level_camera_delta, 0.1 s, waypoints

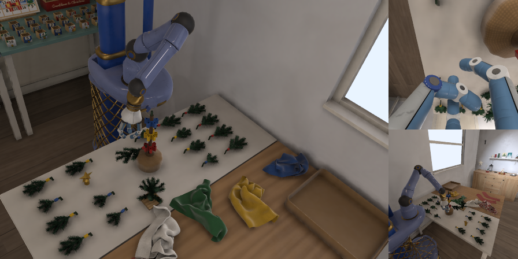R -162 1088 1083, -15 98 -10, 27 -5 -96, 28, tips 0 28 101, 17 10 147, -16 9 146. Base. Camera 1211, 9 68 72, 99 -13 0

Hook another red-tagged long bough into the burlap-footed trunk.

R547507545495521506499t500501502i501501500m500500500 B500500500
